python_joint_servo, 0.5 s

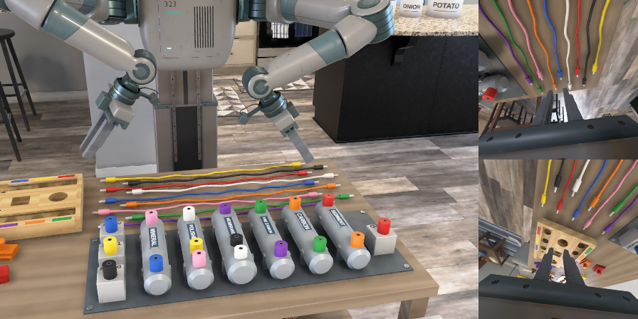R joints 109 31 -130 124 -91 92 -17, 474 -308 157, -4 -57 -82, 96 20 -19, 25. L joints 94 30 -119 120 -101 100 -1, 491 272 104, 2 57 -82, -100 3 0, 26. Torso joints 797. Base. Camera 1650 -176 692, -88 19 -44, 21 98 2
right.servo_j([1.905, 0.541, -2.264, 2.168, -1.597, 1.602, -0.300])
right.gripper.move(0.025)
left.servo_j([1.646, 0.527, -2.069, 2.093, -1.765, 1.743, -0.009])
left.gripper.move(0.026)
torso.move(0.797)
base.move(0.000, 0.000, 0.000)

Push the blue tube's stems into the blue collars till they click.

right.servo_j([1.633, 0.417, -2.235, 2.037, -1.783, 1.584, 0.084])
left.servo_j([1.549, 0.531, -2.129, 2.057, -1.865, 1.696, 0.031])
